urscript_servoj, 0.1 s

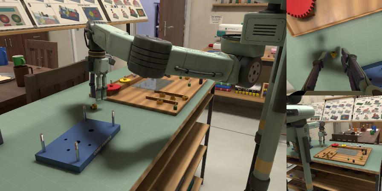R joints -65 102 84 100 82 95 70, 723 136 63, 3 8 -100, -96 27 0, 42. Torso joints 600. Base. Camera 166 795 384, 43 -83 -36, -88 -47 0
servoj([-1.1291, 1.7776, 1.4640, 1.7452, 1.4245, 1.6629, 1.2164])
rq_move(165)
set_torso([0.600])
set_base([0.000, 0.000, 0.0000])

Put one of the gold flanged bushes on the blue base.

servoj([-1.0707, 1.8710, 1.5361, 1.8563, 1.5607, 1.6772, 1.0883])
set_base([0.000, 0.000, -0.0001])
